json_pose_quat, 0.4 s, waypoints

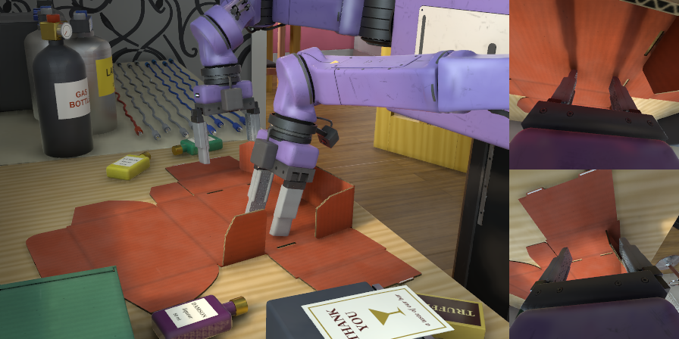R 448 -210 778, -1 18 -98, -100 7 2, 88. L 500 2 748, 28 0 -96, 0 100 0, 60. Base. Camera 910 651 1119, -48 -80 -36, -86 51 0
{"right": {"position": [0.448, -0.210, 0.778], "rotation": [0.057, -0.678, 0.730, 0.069], "gripper": 0.088}, "left": {"position": [0.500, 0.002, 0.748], "rotation": [0.139, 0.001, 0.990, -0.001], "gripper": 0.060}, "base": [0.000, 0.000, 0.000]}

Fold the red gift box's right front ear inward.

{"right": {"position": [0.479, -0.158, 0.768], "rotation": [0.048, -0.537, 0.839, 0.074]}, "left": {"position": [0.500, 0.003, 0.734], "rotation": [0.128, 0.002, 0.992, -0.004]}, "base": [0.000, 0.000, 0.001]}
